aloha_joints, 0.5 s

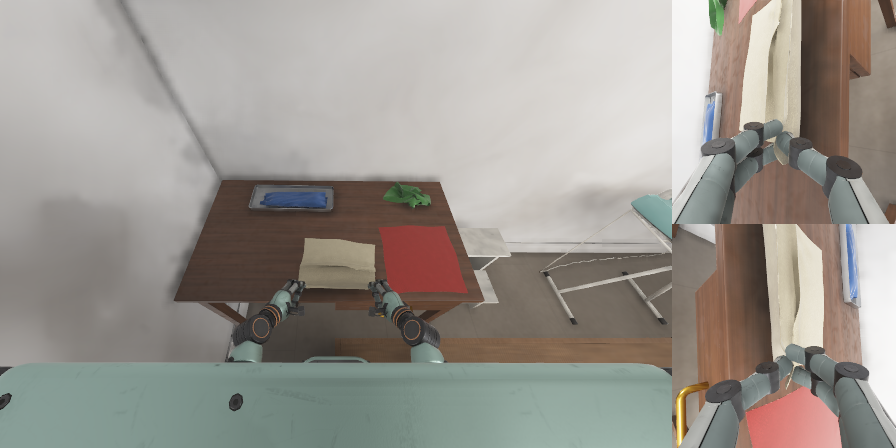R joints -33 -6 105 36 -32 -38, 380 -117 875, 70 32 -64, 67 0 74, 0, tips 0 -1 144, 12 9 147, -12 13 146. L joints -32 -7 106 35 -34 -38, 381 137 874, 69 -36 -63, -68 0 -74, 0, tips 0 1 145, 12 -9 148, -12 -8 146. Torso joints 877. Base. Head 0 55. Camera 122 25 1630, 57 -1 -82, 0 -100 2
[-0.563, -0.123, 1.849, 0.617, -0.596, -0.668, 0.00, 0.000, 0.001, 0.145, 0.012, -0.009, 0.148, -0.012, -0.008, 0.146, -0.568, -0.111, 1.836, 0.634, -0.560, -0.661, 0.00, 0.000, -0.001, 0.144, 0.012, 0.009, 0.147, -0.012, 0.013, 0.146, 0.877, 0.000, 0.000, 0.000, 0.001, 0.959]

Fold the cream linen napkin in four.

[-0.543, -0.114, 1.960, 0.562, -0.729, -0.569, 0.00, 0.000, -0.013, 0.137, 0.012, 0.008, 0.140, -0.012, 0.002, 0.142, -0.555, -0.106, 1.953, 0.558, -0.684, -0.550, 0.00, 0.000, 0.003, 0.142, 0.012, 0.001, 0.144, -0.012, 0.011, 0.144, 0.877, 0.000, 0.000, 0.000, 0.002, 0.959]
